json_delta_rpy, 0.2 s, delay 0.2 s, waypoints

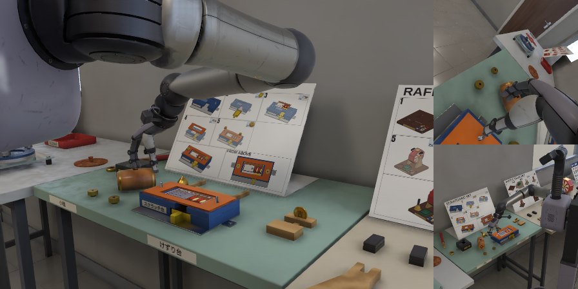R 459 55 89, -5 -1 -100, 33 94 -3, 56, tips 13 4 107, 20 71 105, 5 73 105, -8 34 55. Base. Camera -290 -397 315, 92 34 -20, 34 -94 -2

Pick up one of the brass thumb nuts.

{"arm": {"position": {"x": -5.7, "y": 104.2, "z": 0.0}, "rotation": {"roll": -0.4, "pitch": 0.2, "yaw": 0.0}, "grip": 0.51, "thumb": {"thumb_x": 0.0, "thumb_y": 4.8, "thumb_z": -2.1}, "index": {"index_x": 0.0, "index_y": -7.0, "index_z": 0.0}, "middle": {"middle_x": 0.0, "middle_y": -7.5, "middle_z": 0.0}, "ring": {"ring_x": -0.1, "ring_y": 0.8, "ring_z": -0.5}}, "base": {"forward": 0.1, "left": -0.1, "turn_left": 0.0}}
